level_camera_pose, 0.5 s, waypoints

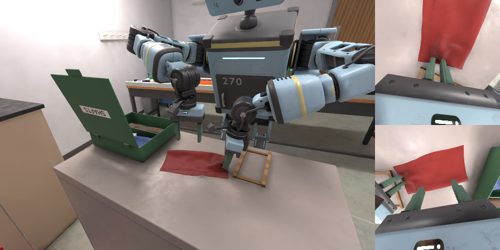R -11 310 534, 0 100 0, -97 0 26, 67. L 117 393 484, -20 98 5, 23 0 97, 13. Base. Camera 420, -2 44 90, 100 5 0
R497578383500600500403500526067 L529598371480598505523500597013 B500500500

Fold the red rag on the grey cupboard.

L529601371480598505523500597011
